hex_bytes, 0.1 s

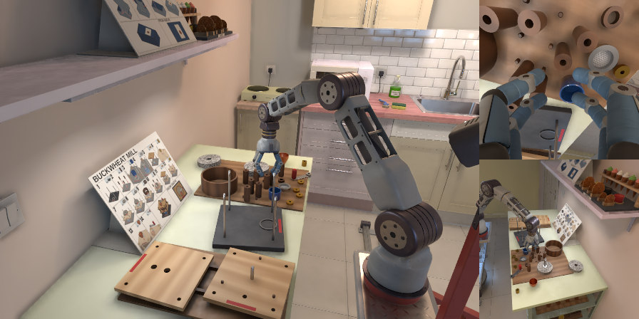R 125 642 1237, -1 99 -12, 99 2 12, 34, tips 18 -25 147, 18 25 146, -18 25 146, -18 -25 147. Base. Camera 746, 1 43 90, 100 -1 0

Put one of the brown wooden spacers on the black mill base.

7F78017FE8077E383DBB6800800800800800800800800800800800800800800800
